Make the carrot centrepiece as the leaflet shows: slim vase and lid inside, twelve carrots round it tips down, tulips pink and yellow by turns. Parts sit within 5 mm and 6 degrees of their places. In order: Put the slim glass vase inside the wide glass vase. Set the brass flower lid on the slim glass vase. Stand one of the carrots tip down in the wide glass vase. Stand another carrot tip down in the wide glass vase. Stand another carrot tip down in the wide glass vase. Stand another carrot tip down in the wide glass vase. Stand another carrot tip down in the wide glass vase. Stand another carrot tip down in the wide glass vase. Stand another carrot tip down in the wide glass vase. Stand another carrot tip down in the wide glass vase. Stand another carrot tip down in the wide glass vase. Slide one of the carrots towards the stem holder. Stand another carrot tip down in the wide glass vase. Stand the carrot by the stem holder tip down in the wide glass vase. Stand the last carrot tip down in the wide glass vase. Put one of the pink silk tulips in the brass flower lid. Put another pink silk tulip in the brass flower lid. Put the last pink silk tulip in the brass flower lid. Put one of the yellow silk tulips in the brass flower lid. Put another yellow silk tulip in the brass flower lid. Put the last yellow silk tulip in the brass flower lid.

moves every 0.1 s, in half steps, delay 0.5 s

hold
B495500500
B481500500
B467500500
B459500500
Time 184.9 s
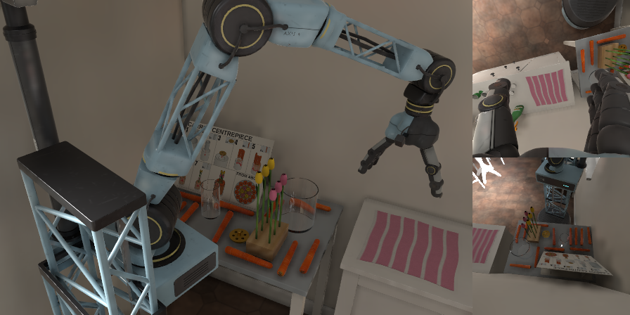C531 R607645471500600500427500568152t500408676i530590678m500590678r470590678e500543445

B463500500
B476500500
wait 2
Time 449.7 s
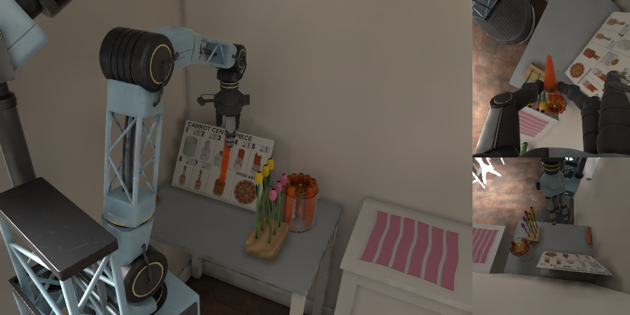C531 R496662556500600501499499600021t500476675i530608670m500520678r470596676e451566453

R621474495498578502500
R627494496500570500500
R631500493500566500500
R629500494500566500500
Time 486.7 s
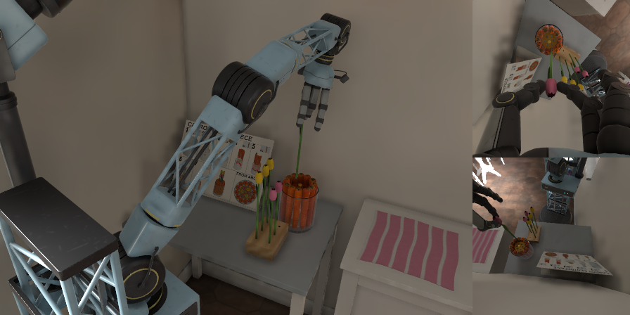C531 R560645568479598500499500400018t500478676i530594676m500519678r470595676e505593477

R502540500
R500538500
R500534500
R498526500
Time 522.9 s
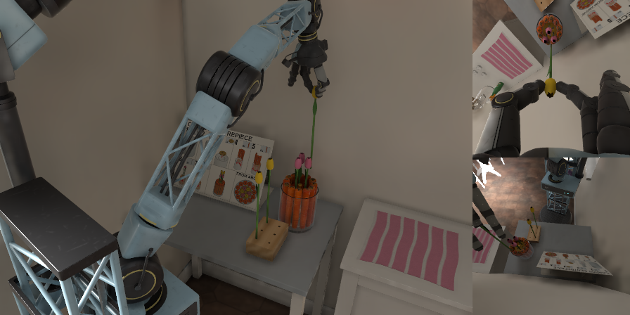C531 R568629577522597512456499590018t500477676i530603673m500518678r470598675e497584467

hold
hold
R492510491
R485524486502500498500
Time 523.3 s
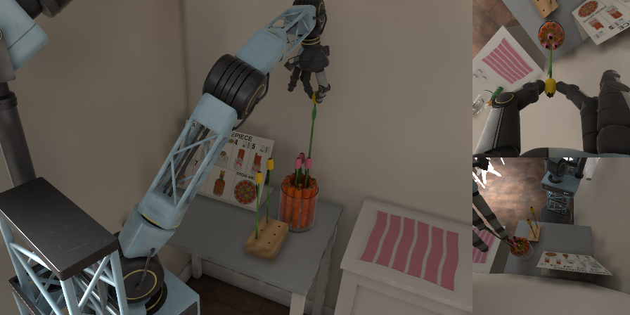C531 R568633576519598509456501590018t500477676i530603673m500518678r470598675e500586470

R488534488
R493538495
R500538500
R500532500
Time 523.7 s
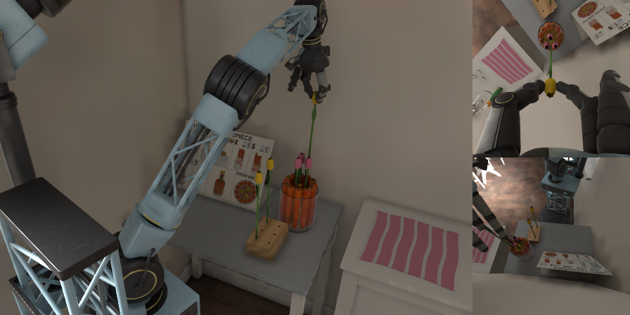C531 R568633576518598509456500590018t500477676i530603673m500518678r470598675e500587470

R498522500
R500520500
R502514500
R500510500
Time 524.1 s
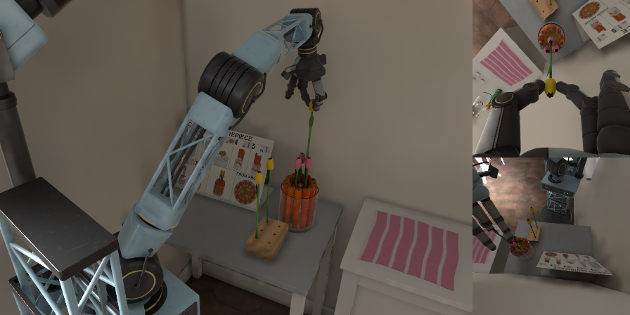C531 R566641574519598509456500590018t500477676i530603673m500518678r470598675e498584466

R498508500
R500508500
hold
hold
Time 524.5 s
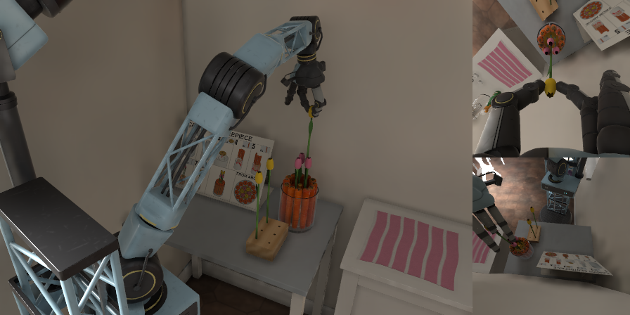C531 R566646574519598509456500590018t500477676i530603673m500518678r470598675e498584465

hold
R500522500e507502493
R500548500e511504492
R500572500
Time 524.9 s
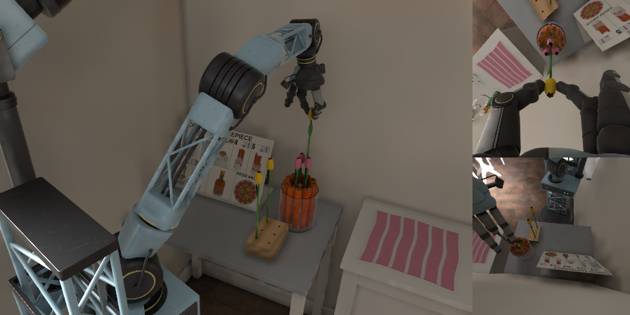C531 R566648574519598510456500590018t500477676i530603673m500518678r470598675e498584465

R500582500e500502502
R500586500e493500509
R500586500t500508497m500490497r500499500
R500580500502500500500
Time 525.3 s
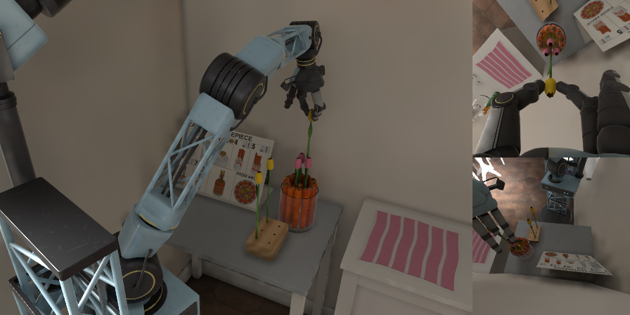C531 R566651574519598510456500590018t500477676i530603673m500518678r470598675e499584465

R500570500
R500548500r500497501
R498530500
hold
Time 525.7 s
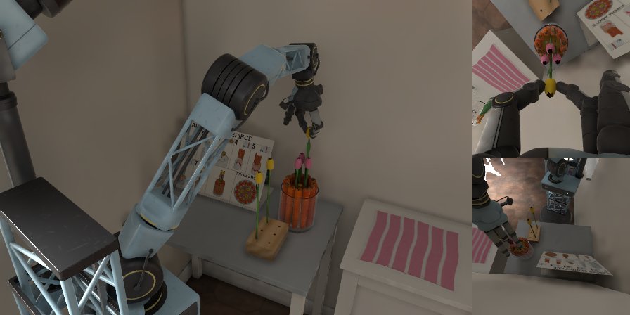C531 R566668574519598509456500590018t500477676i530603673m500518678r470598675e500585466

R500504498
hold
hold
hold
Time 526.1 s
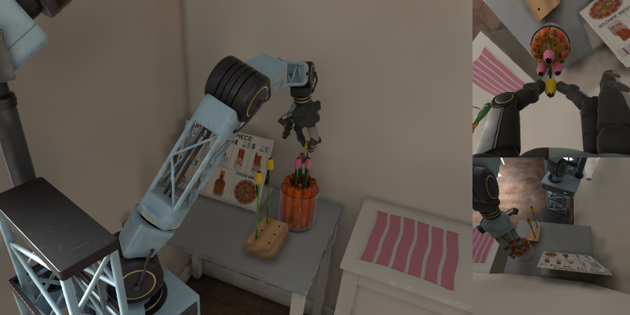C531 R566681574519598510456500590018t500477675i530603673m500519678r470596676e502586467

hold
Rt500505498i500504498m500492497
Rt500502499i500501499m500497499
Rt500499500i500499500m500501500
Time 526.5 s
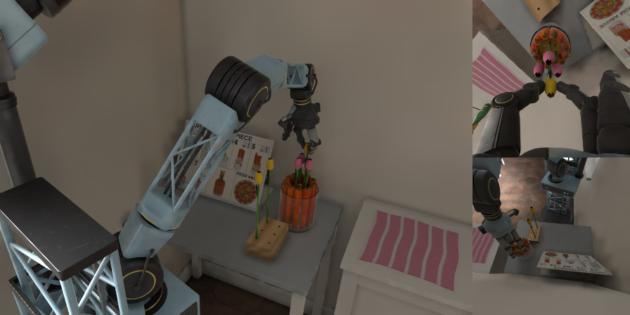C531 R566682574519598510456499590018t500477675i530603673m500519678r470595676e502586467

Ri500499501
Rt500499500m500501500
Rt500499500m500501500
Rt500496500i500502499m500504500r500504498
Rt500493500i500508495m500508499r500512494
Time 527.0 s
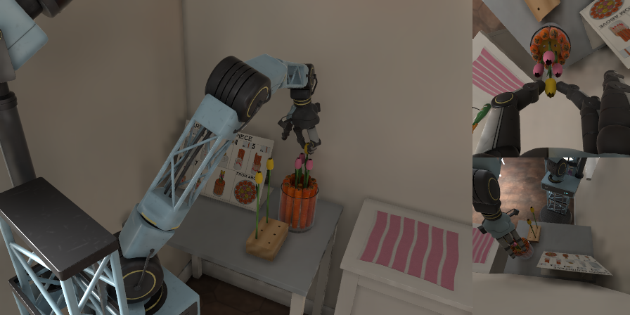C531 R566682574519598510456499590020t500476675i530603673m500520678r470595676e502586467

Ri500514490m500506499r500517491
Rt500497501i500510492m500504500r500516490
Ri500506495r500516489
Ri500505496r500513490
Ri500507494r500510492
Ri500507495
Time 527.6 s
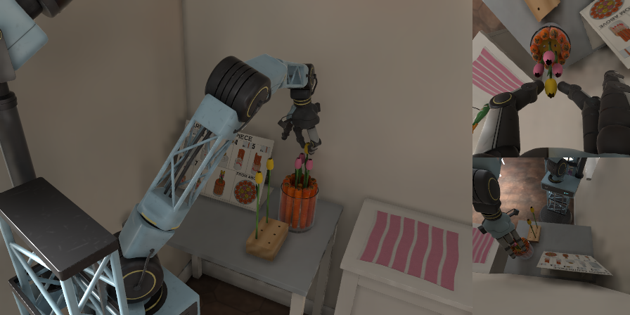C531 R566682574519598510456499590030t500472675i530608670m500525678r470602673e502586467

Ri500505496
Ri500505496
Ri500506494r500501499
R500498500i500506494
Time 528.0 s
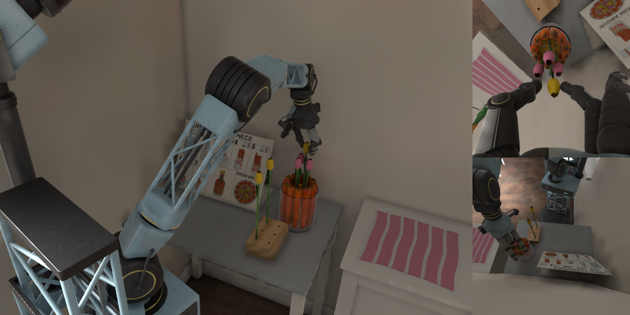C531 R566682574519598510456499590035t500470676i530613667m500528678r470620661e502586467

R500494500
R500478500
R498462498
R486448492
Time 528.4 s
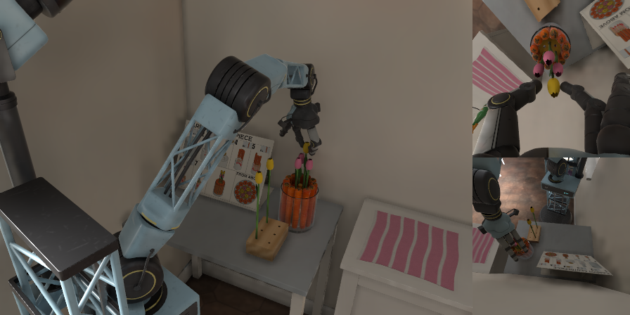C531 R566682574519598510456499590035t500470676i530619662m500528678r470624657e502586467

R469448483
R442468468498498500500
R421492453498496500500e425454464
R407506445498496500500e410450461
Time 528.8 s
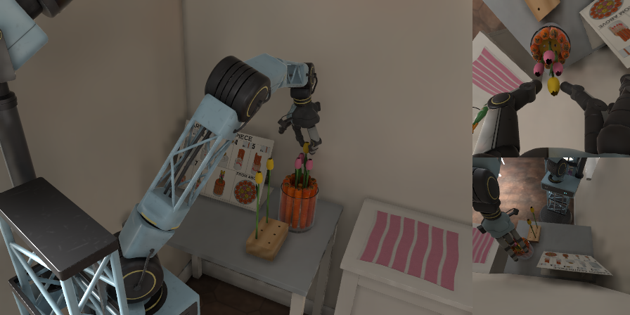C531 R566680574519598510456499590035t500470676i530624657m500528678r470624657e501586467

R403506442498496502500e402452462
R407508445498496502500e403458466
R416508450
R434504461498498502500
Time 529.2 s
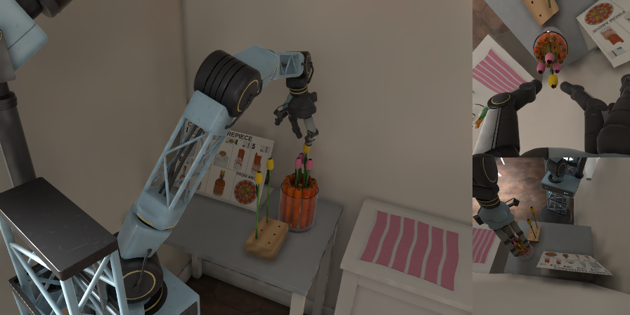C531 R559671570519598510455500589035t500470676i530625657m500528678r470625657e494581462

R457502473498498502500
R480502487
R493502495
hold
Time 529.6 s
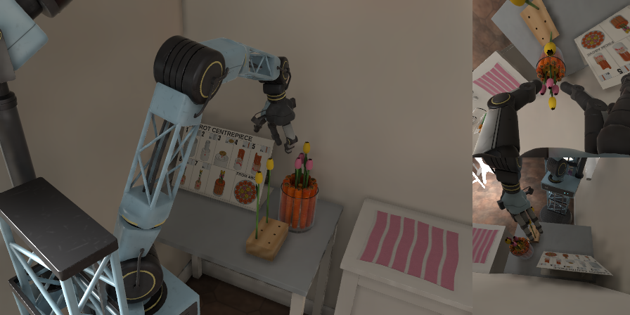C531 R540673559519598510453500588035t500470676i530624657m500528678r470625657e474571455

R500500500
hold
hold
R500516498
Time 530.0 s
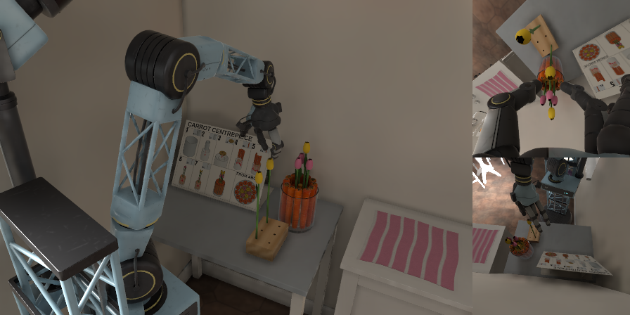C531 R530673553519598510452500587035t500470676i530624657m500528678r470625657e464567450

R502534498
R504544499
R505542503
R505538503
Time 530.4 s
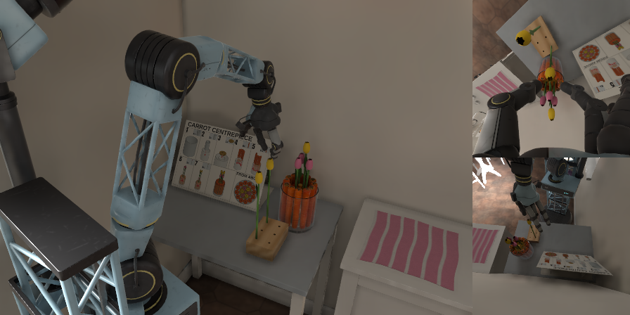C531 R530673553518598510452500587035t500470676i530624657m500528678r470625657e464567450

R505532503
R504518501
hold
hold
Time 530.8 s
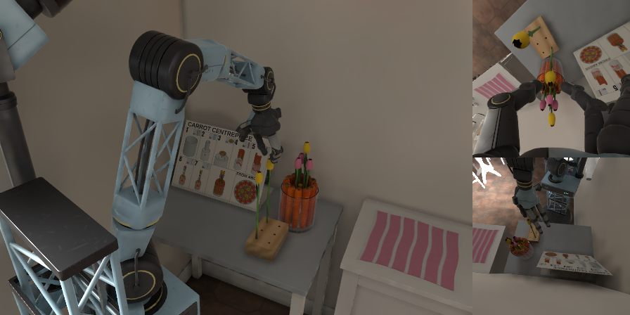C531 R530679552518598510452500588035t500470676i530625656m500528678r470625657e466568451

R485490484
R472478470
R473454474
R490438492
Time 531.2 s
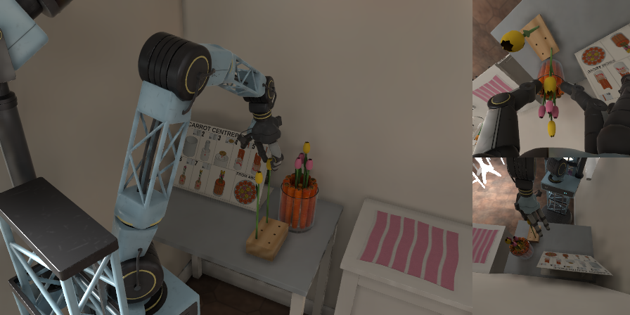C531 R531686553518598510452500588035t500470676i530625656m500528678r470625657e470569453

R510450510
R520470521
R517490517
hold
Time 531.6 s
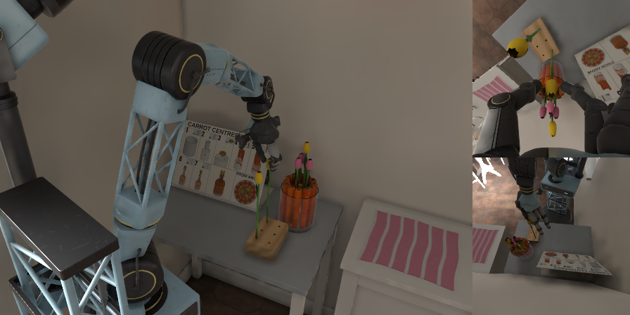C531 R527682549519598510452500587035t500470676i530625657m500528678r470625657e462567449

hold
hold
R502518502
R502534502
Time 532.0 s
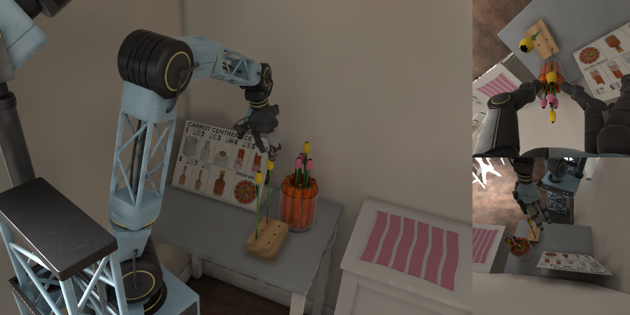C531 R528674551518598510451500587035t500470676i530625656m500528678r470625657e462567449

R505544503
R505542503
R505538503
R505532503
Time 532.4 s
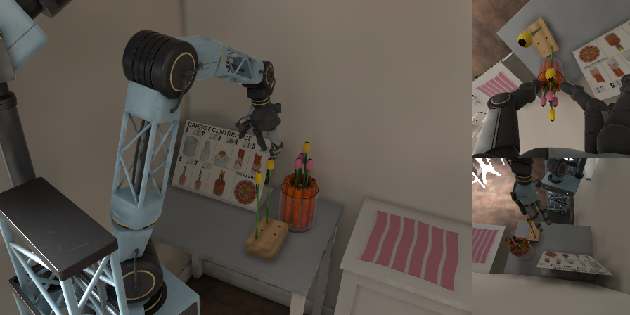C531 R529673552518598510452500587035t500470676i530625656m500528678r470625657e463567450

R504518501
hold
hold
R500500500
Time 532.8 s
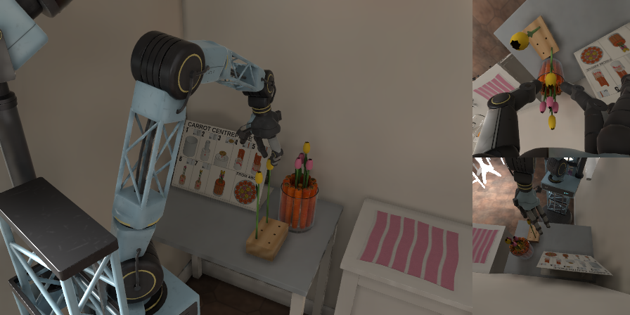C531 R530681552518598510452500588035t500470676i530625656m500528678r470625657e467568452

Rt500503500m500498500
Rt500506500m500495500
Rm500495500
Rt500506500m500495500
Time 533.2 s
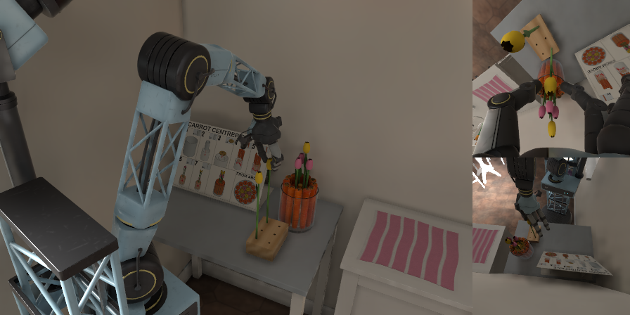C531 R531686553518598510452500587035t500470676i530625656m500528678r470625657e469569453

Rt500506500m500495500
Rt500506500m500495500
Rt500502499m500499499
Rt500503498i500499502m500494497r500498502
Rt500506497i500496504m500489496r500494505
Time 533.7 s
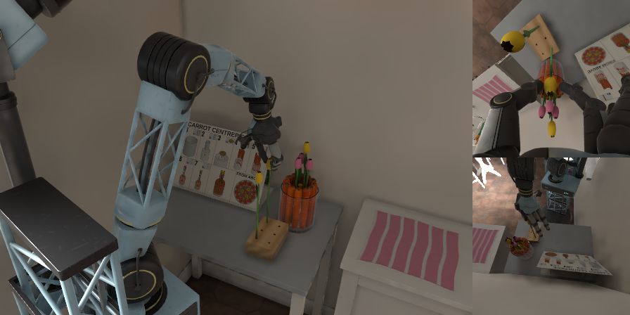C531 R531686553518598510452500587027t500474676i530625656m500524678r470625657e469569453

Rt500508497i500493506m500487496r500493506
Ri500493506r500492506
Ri500492506r500492506
Ri500492506m500489496r500492506
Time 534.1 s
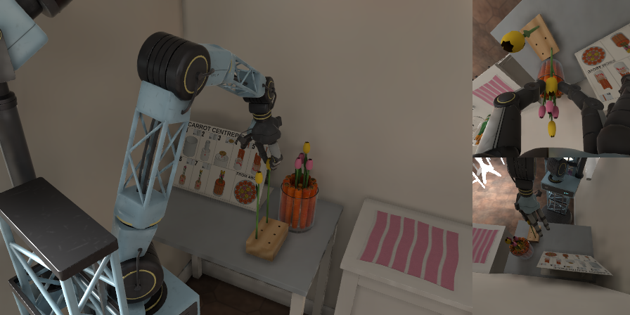C531 R531686553518598510452500587021t500478677i530625656m500522679r470625657e469569453

Ri500492506r500492505
Ri500492505r500492505
R500496500i500492505r500492505
R500478500i500492505r500492505
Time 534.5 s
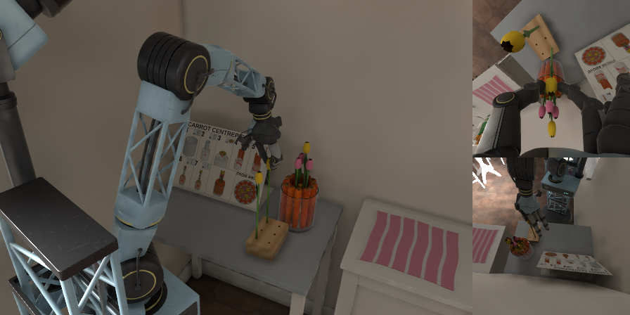C531 R531686553518598510452500587019t500478676i530619662m500520678r470618662e469569453

R500458500i500492505r500492505
R500442500i500493504r500492504
R500436500
R500432500
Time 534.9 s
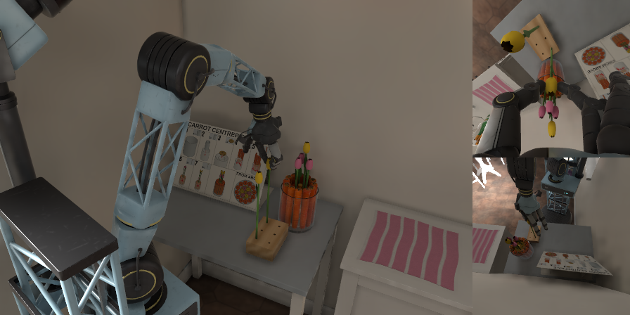C531 R531686553518598510452500587019t500478676i530610668m500520678r470608669e469569453

R503426504500504500500
R509414517500516500500
R518402531500528500500
R526392544500540500500
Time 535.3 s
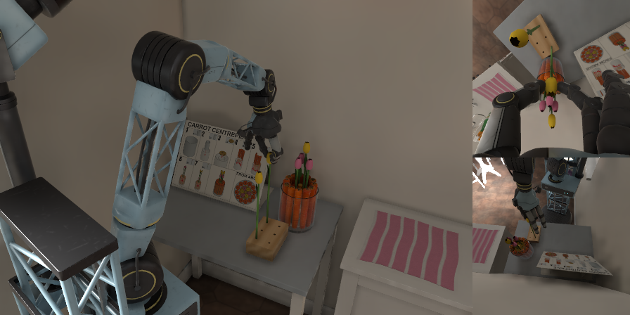C531 R531678553518598510451500587019t500478676i530600674m500520678r470599675e466568452

R531388551500548502500
R534388553500552500500e560526554
R534394553500552500500
R541412548500552500500
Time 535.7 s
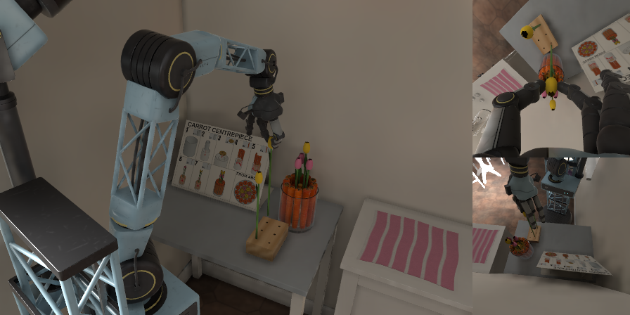C531 R532662554519598509456500590019t500478676i530598675m500520678r470596676e462567450

R552434544498552500500
R563460538498552500500
R574500526500548498500
R573538512500540498500
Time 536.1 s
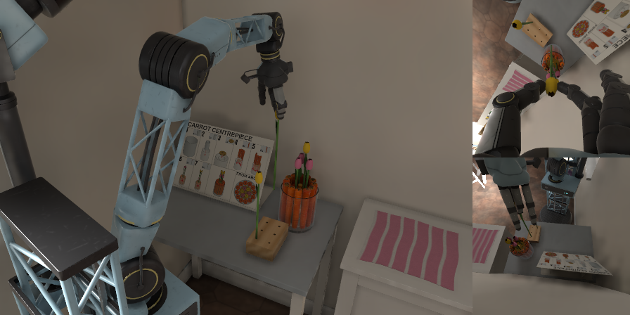C531 R537639564520598503486499599019t500478676i530598675m500520678r470596676e471570458

R551552503500524498500
R525544502500510498500
R504522499
R500508500
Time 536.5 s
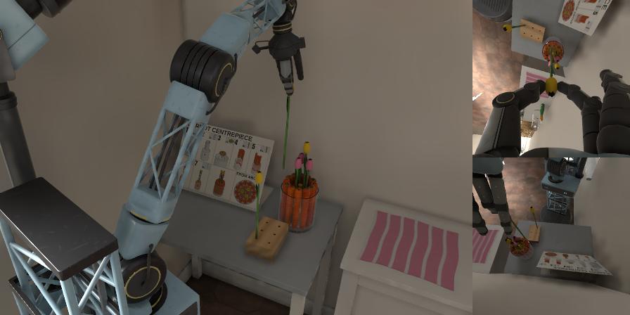C531 R549623573519598495528500596019t500478676i530598675m500520678r470596676e486582478

R500502500500500500500
hold
R498502500
R496514499502500500500
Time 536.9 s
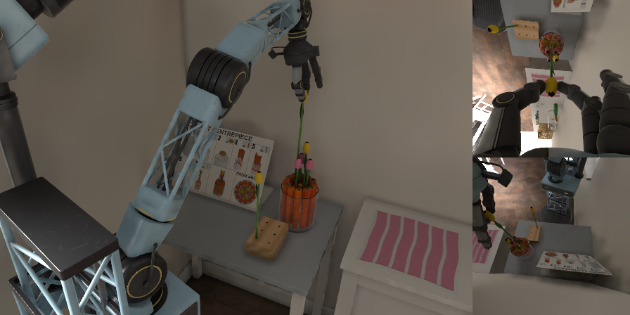C531 R558632574519598491542500591019t500478676i530598675m500520678r470596676e489585481

R493526497
R495536497502500500500
R498538500
R500536500
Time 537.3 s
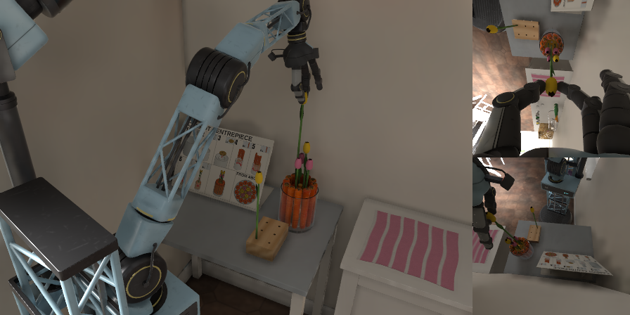C531 R558633574519598491542500591019t500478676i530598675m500520678r470596676e489585481

R500530500
R500524500
R500520500
R500514500
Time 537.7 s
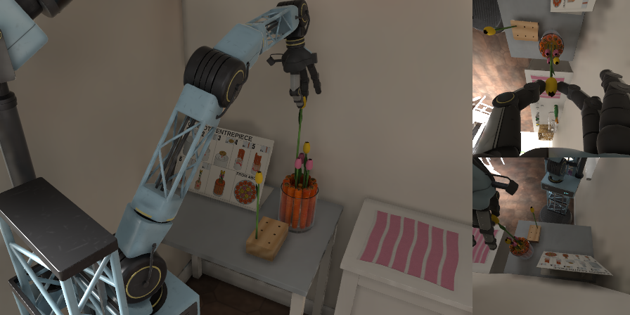C531 R557639574519598492542499591019t500478676i530598675m500520678r470596676e488583478

R500510498
R500508498
R500506500
hold
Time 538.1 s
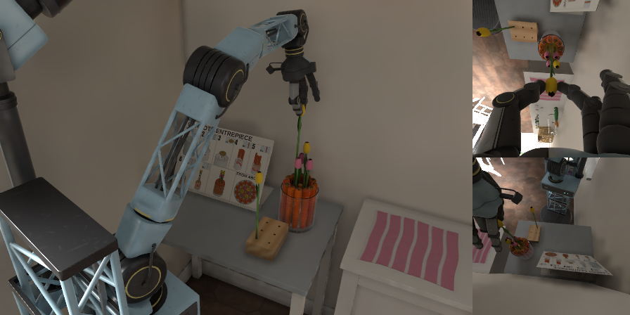C531 R557645574519598492542499591019t500478676i530598675m500520678r470596676e488583478

hold
hold
R500500498
R500502500
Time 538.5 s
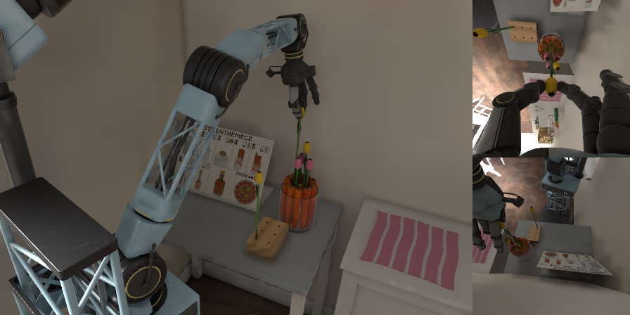C531 R557647574519598492542499591019t500478676i530598675m500520678r470596676e488583478

R500502500
hold
hold
hold
R500502500
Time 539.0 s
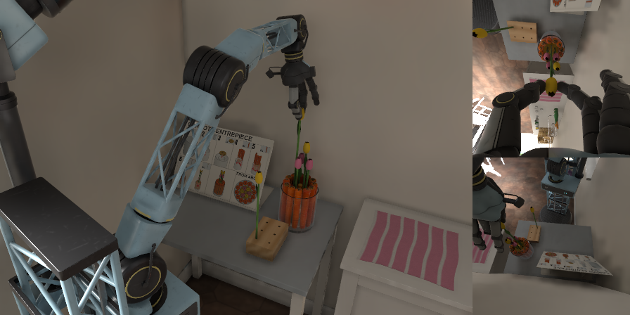C531 R557648574519598492542499591019t500478676i530598675m500520678r470596676e488583478

hold
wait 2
R500502498
R500504500
hold
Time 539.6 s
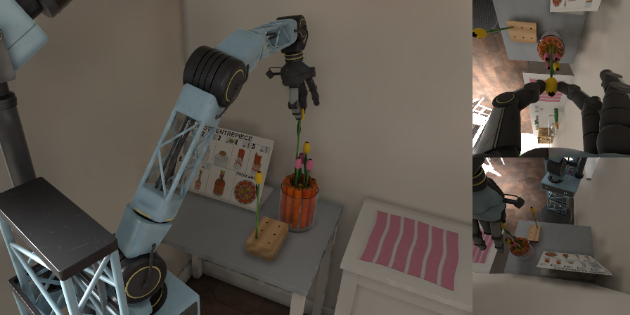C531 R557648574519598492542499591019t500478676i530598675m500520678r470596676e488583478

hold
hold
R500522498
R500546498
R502568500e511504494
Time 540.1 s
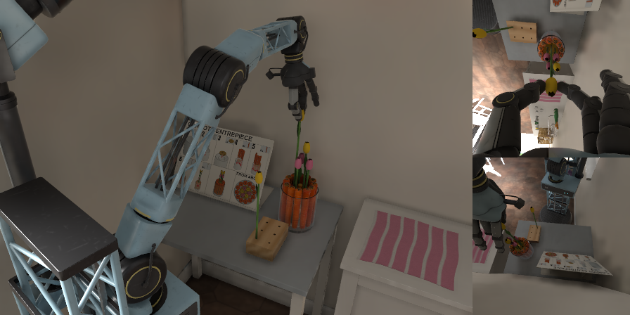C531 R557649574519598492542499591019t500478676i530598675m500520678r470596676e488583478

R502578500
R500586500
R498584500
R498576500
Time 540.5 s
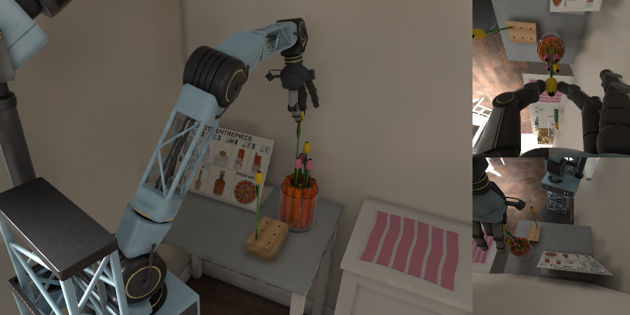C531 R557652574519598492542499591019t500478676i530598675m500520678r470596676e488583478

R502566500
R500548500
R500528500
R500512500
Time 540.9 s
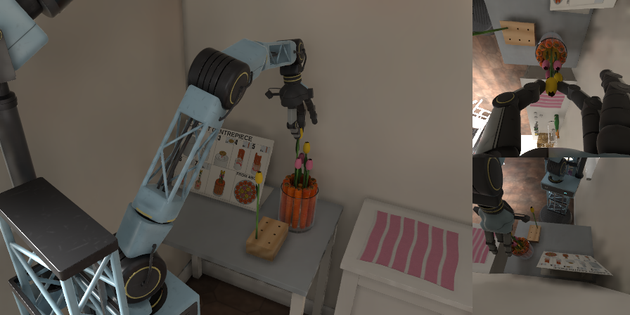C531 R557669574519598492542499591019t500478676i530598675m500520678r470596676e491584478

hold
R500500500
hold
Rt500506498i500499500m500492498r500499500
